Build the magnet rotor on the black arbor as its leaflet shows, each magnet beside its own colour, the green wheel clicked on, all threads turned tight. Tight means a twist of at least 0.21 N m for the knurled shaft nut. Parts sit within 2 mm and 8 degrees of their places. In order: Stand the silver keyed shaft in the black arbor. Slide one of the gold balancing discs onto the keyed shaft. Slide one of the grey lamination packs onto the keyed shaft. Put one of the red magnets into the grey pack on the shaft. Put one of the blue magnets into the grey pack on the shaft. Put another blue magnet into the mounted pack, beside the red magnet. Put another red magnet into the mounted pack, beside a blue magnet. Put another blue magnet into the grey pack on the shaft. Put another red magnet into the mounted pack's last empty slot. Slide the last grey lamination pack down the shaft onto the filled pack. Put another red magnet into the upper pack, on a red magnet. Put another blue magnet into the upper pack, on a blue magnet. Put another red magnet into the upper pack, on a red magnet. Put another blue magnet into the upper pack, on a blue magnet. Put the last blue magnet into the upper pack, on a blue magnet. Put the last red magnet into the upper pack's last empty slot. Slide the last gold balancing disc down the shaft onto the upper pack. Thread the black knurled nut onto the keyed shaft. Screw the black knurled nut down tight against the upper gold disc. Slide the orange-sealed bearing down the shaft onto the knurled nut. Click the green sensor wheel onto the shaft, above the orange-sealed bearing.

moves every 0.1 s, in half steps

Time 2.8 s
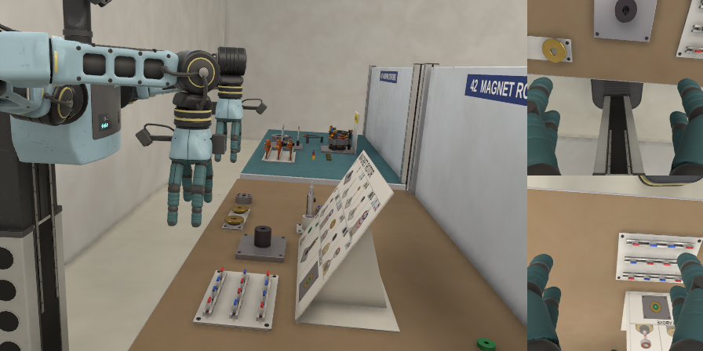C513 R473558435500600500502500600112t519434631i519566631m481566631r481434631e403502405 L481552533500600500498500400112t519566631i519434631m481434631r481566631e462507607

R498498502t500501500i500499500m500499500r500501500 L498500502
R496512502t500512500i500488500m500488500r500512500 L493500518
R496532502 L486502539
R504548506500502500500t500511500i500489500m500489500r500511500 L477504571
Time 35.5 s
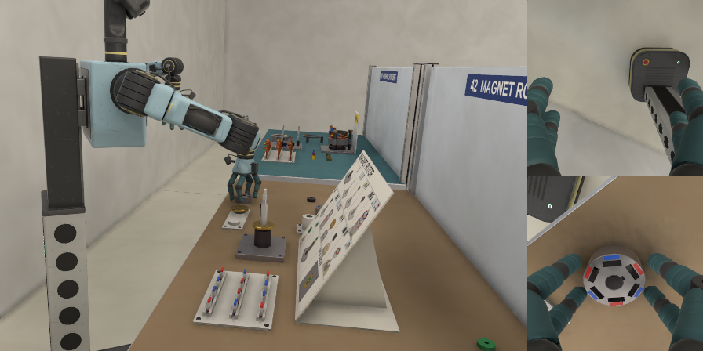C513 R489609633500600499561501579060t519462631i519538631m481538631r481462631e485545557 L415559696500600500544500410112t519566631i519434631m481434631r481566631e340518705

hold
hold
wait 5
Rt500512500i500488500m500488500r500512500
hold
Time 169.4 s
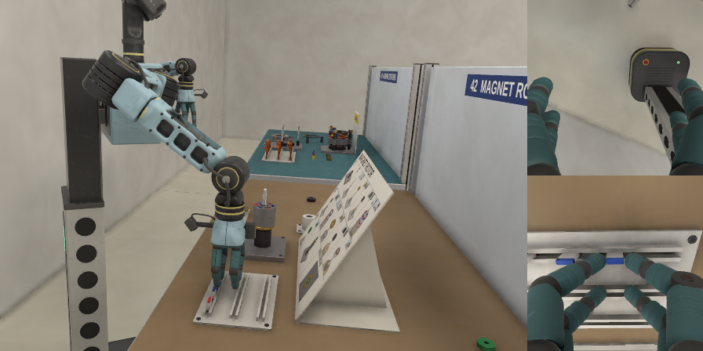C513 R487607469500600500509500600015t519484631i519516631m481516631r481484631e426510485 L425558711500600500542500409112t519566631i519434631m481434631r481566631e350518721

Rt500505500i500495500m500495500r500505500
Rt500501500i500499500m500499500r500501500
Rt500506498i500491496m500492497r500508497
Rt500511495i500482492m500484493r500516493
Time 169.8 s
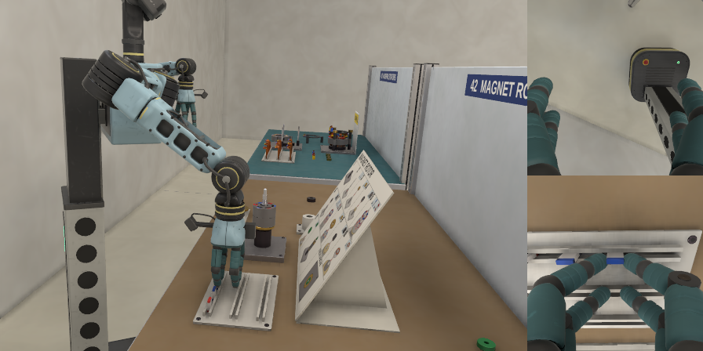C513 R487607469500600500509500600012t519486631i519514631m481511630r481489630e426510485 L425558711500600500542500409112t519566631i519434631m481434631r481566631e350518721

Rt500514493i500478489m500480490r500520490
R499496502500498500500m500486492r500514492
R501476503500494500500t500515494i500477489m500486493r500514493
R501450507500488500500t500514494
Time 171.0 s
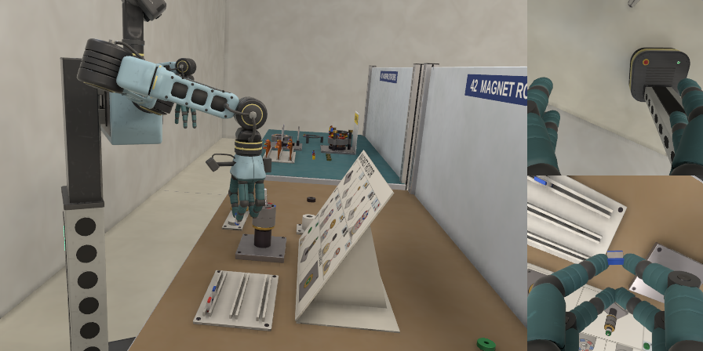C513 R495577494500600499463501593010t519488630i519514631m481506628r481495628e421503487 L425558711500600500542500409112t519566631i519434631m481434631r481566631e350518721

R529422602502452501500
R531428606502452501500
R531440610502452501500
R535454612502454501500
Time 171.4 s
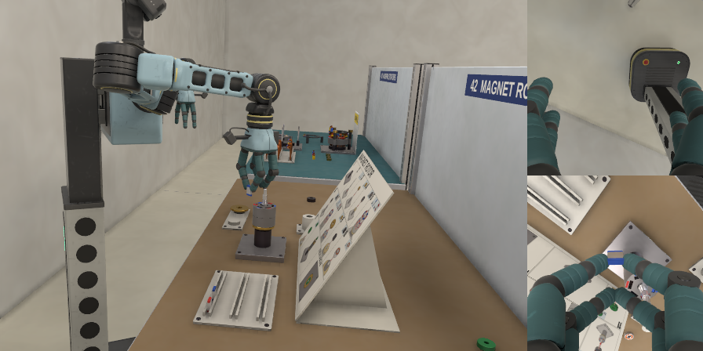C513 R501565512500600499439501579010t519488630i519514631m481506628r481495628e428504486 L425558711500600500542500409112t519566631i519434631m481434631r481566631e350518721

R531478606502454501500
R528502590503456499500
R518534562503462499500
R508560536503472499500
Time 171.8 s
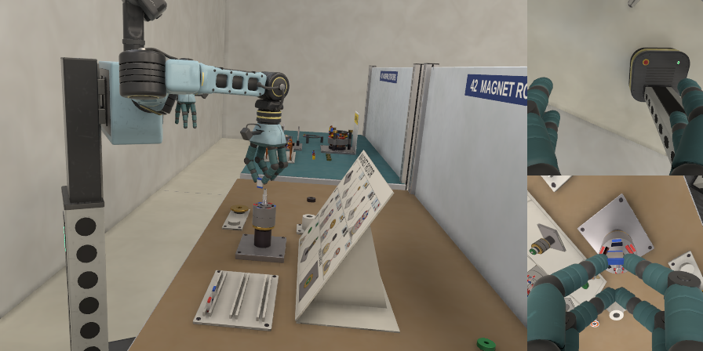C513 R505567526500600500422500562010t519488630i519514631m481506628r481495628e440507486 L425558711500600500542500409112t519566631i519434631m481434631r481566631e350518721

R501570514501484498500
R498564504501492498500
R497542501
hold
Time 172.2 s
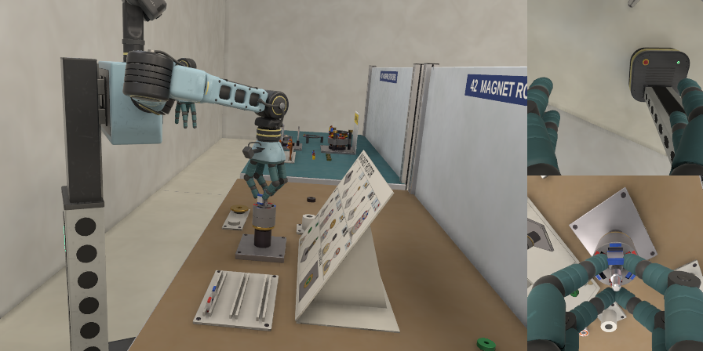C513 R506577527500600500418500558010t519488630i519514631m481506628r481495628e443507486 L425558711500600500542500409112t519566631i519434631m481434631r481566631e350518721

R497506501
hold
R498500499
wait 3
R496498498
hold
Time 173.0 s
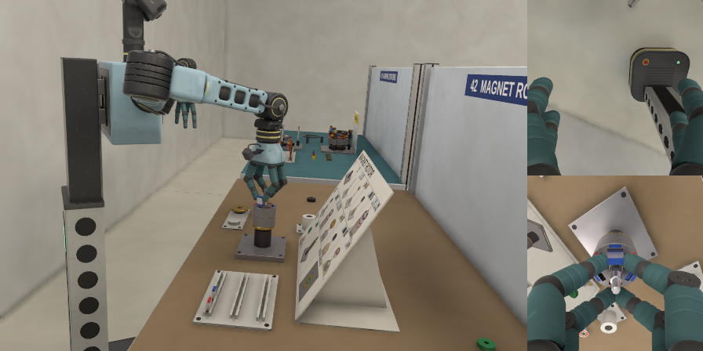C513 R505577527500600500418500558010t519488630i519514631m481506628r481495628e443507486 L425558711500600500542500409112t519566631i519434631m481434631r481566631e350518721

hold
R498500499
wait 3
Rt500513495i500476488
hold
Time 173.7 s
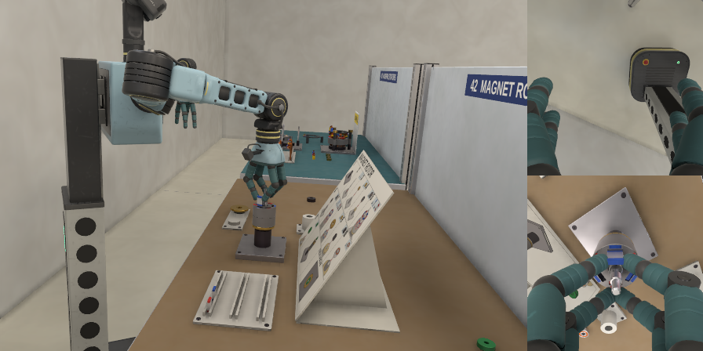C513 R505577527500600500418500558010t519487630i519514631m481506628r481495628e443507486 L425558711500600500542500409112t519566631i519434631m481434631r481566631e350518721

R498502499
R498504499
R498506499
R500508500
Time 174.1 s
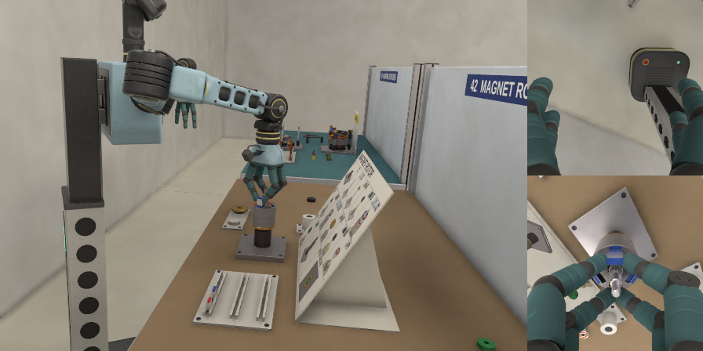C513 R505578527500600500418500558010t519487631i519513631m481506628r481495628e443507486 L425558711500600500542500409112t519566631i519434631m481434631r481566631e350518721

R500508500
R498508499
R498508499
R498508499
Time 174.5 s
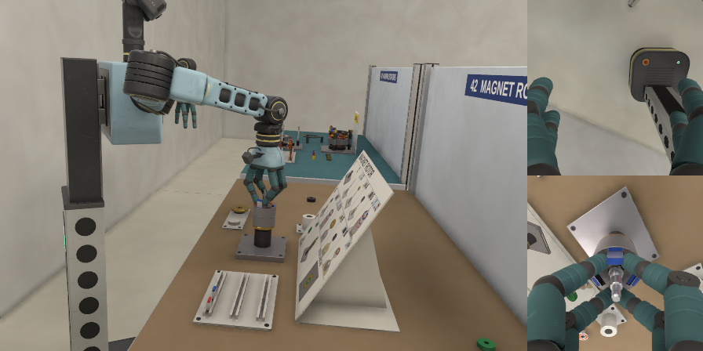C513 R505579527500600500418500558010t519487631i519513631m481506628r481495628e443507486 L425558711500600500542500409112t519566631i519434631m481434631r481566631e350518721

R498508499
hold
hold
hold
Rt500511496i500482492m500490495r500510495
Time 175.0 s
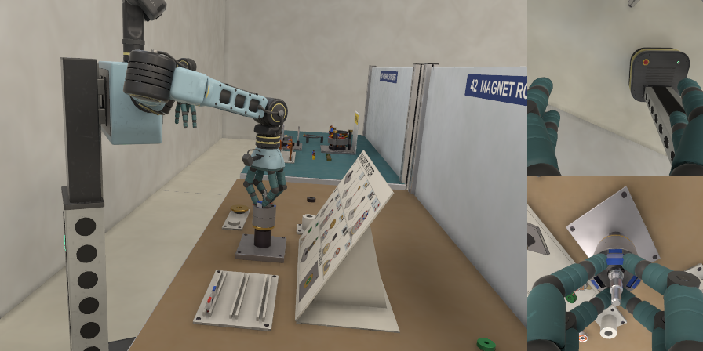C513 R505580527500600500418500558010t519487631i519513631m481506628r481495628e443507486 L425558711500600500542500409112t519566631i519434631m481434631r481566631e350518721

Rt500504499i500494498m500496499r500504499
Rt500499500i500501500m500501500r500499500
Rt500497500i500503500m500503500r500497500
Rt500495500i500505500m500505500r500495500
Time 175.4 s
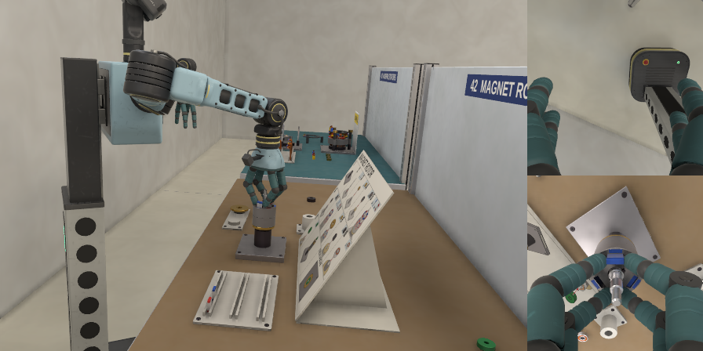C513 R506580527500600500418500558015t519484631i519516631m481508629r481492629e443507486 L425558711500600500542500409112t519566631i519434631m481434631r481566631e350518721

Rt500494500i500506500m500509501r500491501
Rt500496500i500504500m500510502r500490502
Rm500508502r500492502
R497496501
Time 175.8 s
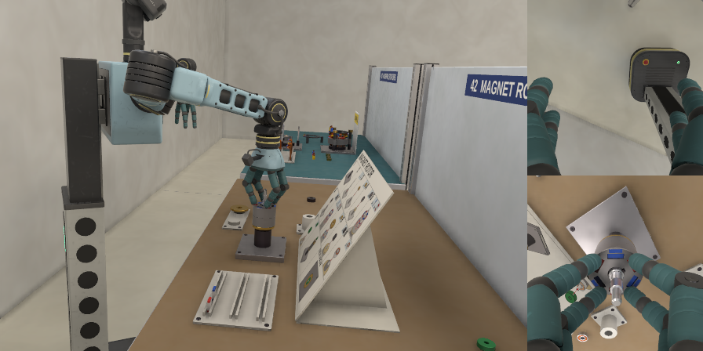C513 R506580527500600500418500558024t519480631i519520631m481517630r481483630e443507486 L425558711500600500542500409112t519566631i519434631m481434631r481566631e350518721

R497474501m500503501r500497501
R498446499500502500500e488502498
R497426494500510500500e481502497
R493422483500518500500m500501500r500499500
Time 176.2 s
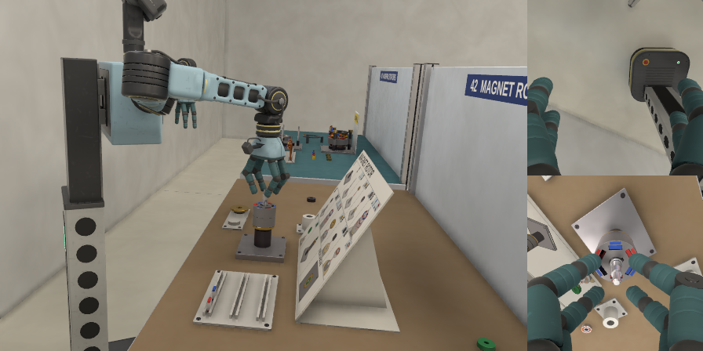C513 R505572527500600500420500560025t519480631i519520631m481519631r481481631e442507486 L425558711500600500542500409112t519566631i519434631m481434631r481566631e350518721

R486442454500528500500
R478470424500538500500
R469502397500542500500
R465526383500544500500
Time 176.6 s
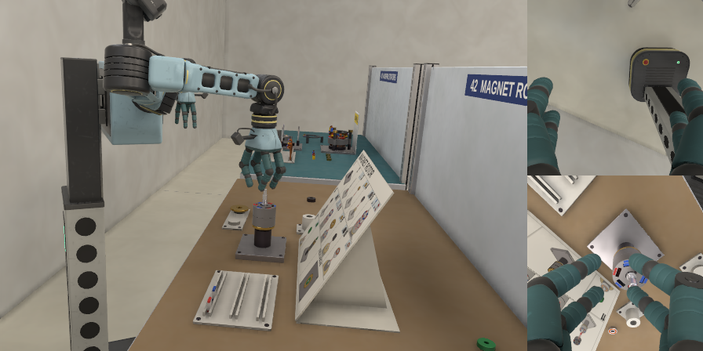C513 R502567514501600500435500576025t519480631i519520631m481520631r481480631e433505486 L425558711500600500542500409112t519566631i519434631m481434631r481566631e350518721

R464542378499544502500
R465550376499544502500
R464556378499544502500e459500505
R466560379498544499500
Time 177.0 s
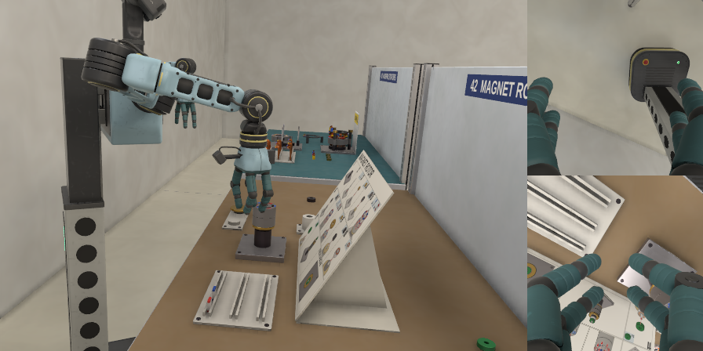C513 R496576494500600501456499590025t519480631i519520631m481520631r481480631e423503487 L425558711500600500542500409112t519566631i519434631m481434631r481566631e350518721

R465562381498544499500
R466562379497546501500
R465562381497546501500
R466562382497544501500
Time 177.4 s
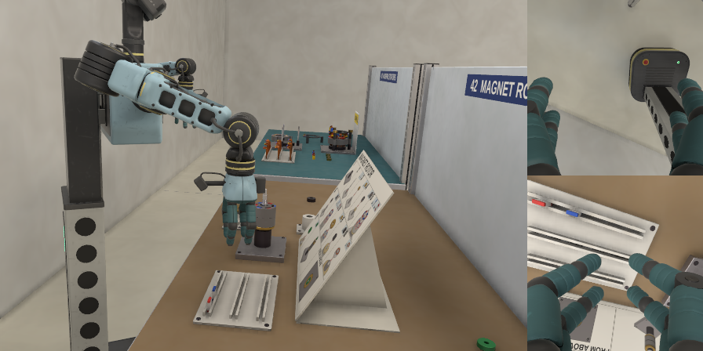C513 R491587473500600501481499598025t519480631i519520631m481520631r481480631e421504487 L425558711500600500542500409112t519566631i519434631m481434631r481566631e350518721

R470568392497544501500
R474574409497542501500
R482572438497536501500
R490564467496526498500
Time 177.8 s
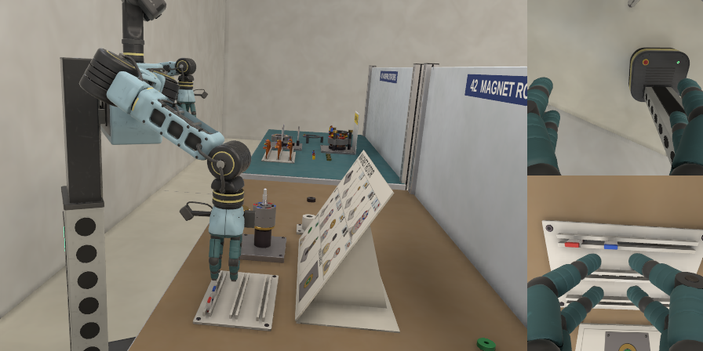C513 R487599459499600501504499600025t519480631i519520631m481520631r481480631e424508486 L425558711500600500542500409112t519566631i519434631m481434631r481566631e350518721

R498542487496516498500
R499522497
hold
hold
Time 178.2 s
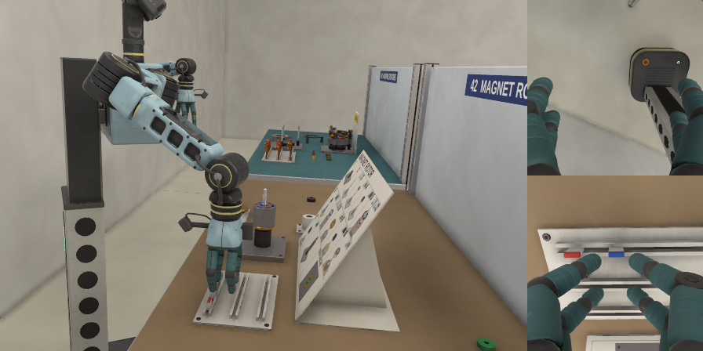C513 R486603458500600500509500600025t519480631i519520631m481520631r481480631e426510485 L425558711500600500542500409112t519566631i519434631m481434631r481566631e350518721

hold
hold
hold
R501498503
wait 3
R497502501
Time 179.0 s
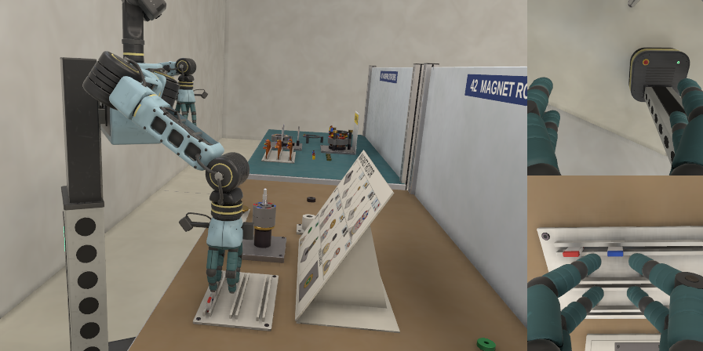C513 R487603458500600500509500600025t519480631i519520631m481520631r481480631e426510485 L425558711500600500542500409112t519566631i519434631m481434631r481566631e350518721

R496506503
R496508503
R499510502
R500516500
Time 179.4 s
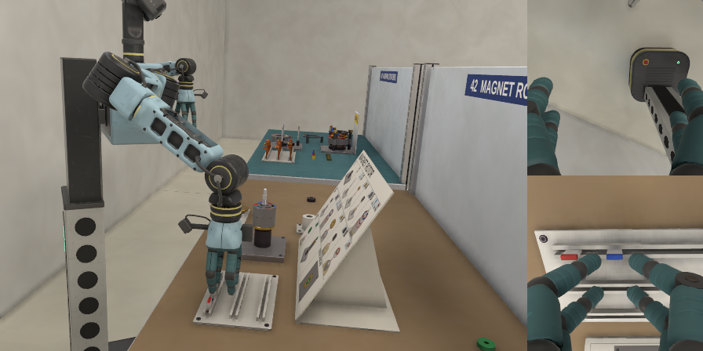C513 R486604458500600500509500600025t519480631i519520631m481520631r481480631e426510485 L425558711500600500542500409112t519566631i519434631m481434631r481566631e350518721

R500520500
R498516499
hold
hold
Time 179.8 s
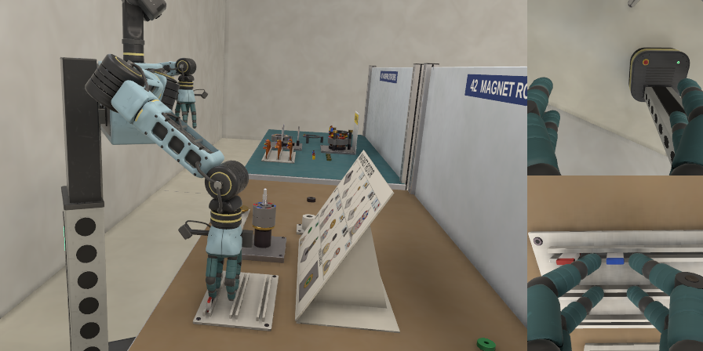C513 R486607458500600500509500600025t519480631i519520631m481520631r481480631e427511485 L425558711500600500542500409112t519566631i519434631m481434631r481566631e350518721

R499500502
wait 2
Rt500505500i500495500m500495500r500505500
hold
Rt500505500i500495500
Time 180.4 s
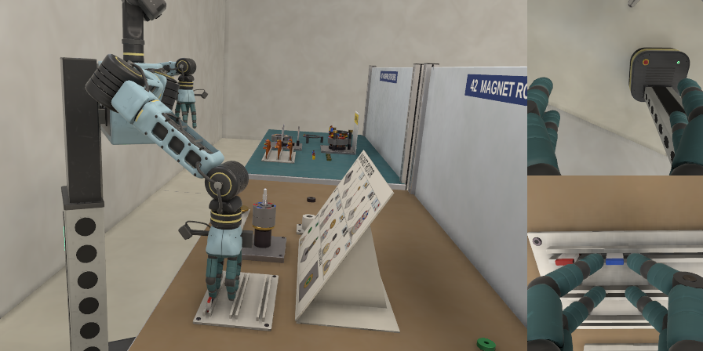C513 R486607458500600500509500600018t519483631i519518631m481517631r481483631e427511485 L425558711500600500542500409112t519566631i519434631m481434631r481566631e350518721

Rt500505500i500495500m500495500r500505500
Rt500505500i500495500m500495500r500505500
Rt500504498i500492497m500493497r500507497
Rt500509496i500484493m500487494r500513494
